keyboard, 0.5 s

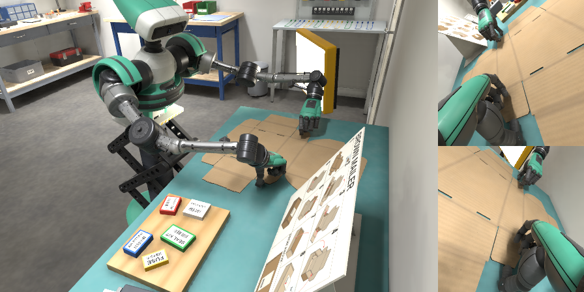R 127 614 779, 8 99 7, 66 -11 74, 29, tips 16 17 107, 16 77 108, 6 44 74, -10 40 66, -21 39 60. L 304 614 1061, -5 99 -10, 42 11 90, 29, tips 16 -17 107, 16 -77 107, 6 -44 75, -10 -40 66, -21 -39 59. Base. Camera 616, -3 53 85, 100 5 0

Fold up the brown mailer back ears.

R> d2 f1 w3 x1 L> a2 s2
